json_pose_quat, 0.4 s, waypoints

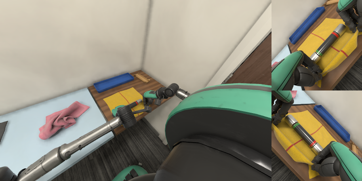R 343 -400 822, 1 1 -100, 98 18 1, 0, tips 15 41 125, 21 51 126, 4 49 126, -12 47 122, -28 49 109. L 352 -216 822, 0 0 -100, -94 33 0, 0, tips 16 -40 125, 22 -53 126, 5 -50 126, -12 -47 122, -28 -48 109. Base. Head -41 37. Camera 120 -58 1303, 52 -53 -67, -65 -75 8
{"right": {"position": [0.343, -0.400, 0.822], "rotation": [0.002, -0.642, -0.766, -0.008], "gripper": 0.000, "thumb": [0.015, 0.041, 0.125], "index": [0.021, 0.051, 0.126], "middle": [0.004, 0.049, 0.126], "ring": [-0.012, 0.047, 0.122], "little": [-0.028, 0.049, 0.109]}, "left": {"position": [0.352, -0.216, 0.822], "rotation": [0.001, 0.577, -0.817, -0.002], "gripper": 0.000, "thumb": [0.016, -0.040, 0.125], "index": [0.022, -0.053, 0.126], "middle": [0.005, -0.050, 0.126], "ring": [-0.012, -0.047, 0.122], "little": [-0.028, -0.048, 0.109]}, "base": [0.000, 0.000, 0.000], "head": [-0.719, 0.642]}

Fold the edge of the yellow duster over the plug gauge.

{"right": {"position": [0.333, -0.400, 0.822], "rotation": [0.003, -0.642, -0.767, -0.007], "thumb": [0.021, 0.085, 0.097], "index": [0.018, 0.024, 0.112], "middle": [0.005, 0.034, 0.117]}, "left": {"position": [0.342, -0.213, 0.822], "rotation": [-0.003, 0.575, -0.818, -0.002], "thumb": [0.022, -0.085, 0.097], "index": [0.018, -0.025, 0.112], "middle": [0.005, -0.037, 0.118], "ring": [-0.012, -0.048, 0.122]}}
